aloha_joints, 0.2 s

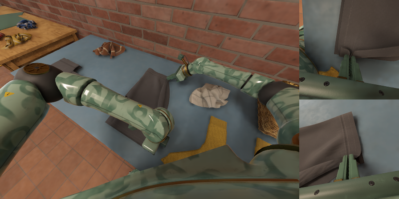R joints 61 55 -63 86 102 -47 -16, 613 -273 35, 49 50 -71, 71 -70 -1, 4. L joints 96 -6 -109 116 103 -86 15, 248 -68 33, -3 -3 -100, 70 -72 0, 5. Torso joints 274. Base. Head -15 55. Camera 162 -19 498, 55 -15 -82, -26 -97 0
[1.682, -0.112, -1.911, 2.033, 1.804, -1.508, 0.253, 0.05, 1.060, 0.960, -1.105, 1.496, 1.775, -0.821, -0.287, 0.03, 0.274, 0.000, 0.000, 0.000, -0.260, 0.960]

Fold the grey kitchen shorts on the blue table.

[1.679, -0.112, -1.910, 2.030, 1.810, -1.506, 0.248, 0.17, 1.061, 0.961, -1.107, 1.499, 1.764, -0.817, -0.273, 0.16, 0.274, 0.000, 0.000, 0.000, -0.259, 0.960]
